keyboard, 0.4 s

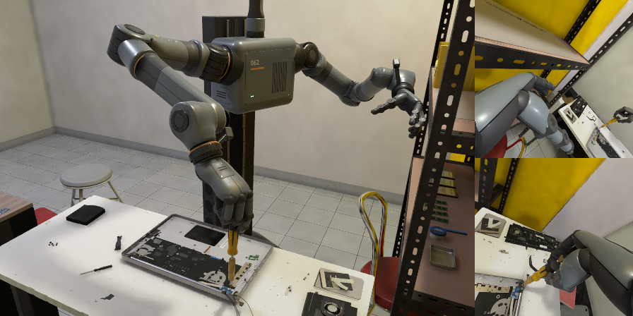R -7 393 607, -1 100 -4, 67 -3 -74, 7, tips 16 29 123, 25 61 125, 6 45 63, -14 43 56. L 449 288 1006, -76 38 -52, -60 -12 79, 96, tips 17 13 122, 29 -106 124, 6 -107 125, -18 -107 121. Camera 582, 0 38 92, 100 -1 0

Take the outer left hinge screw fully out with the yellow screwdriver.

R> d1 r1 s2 k1 e18 x7 thumb 0 3 -1 index -1 -3 -1
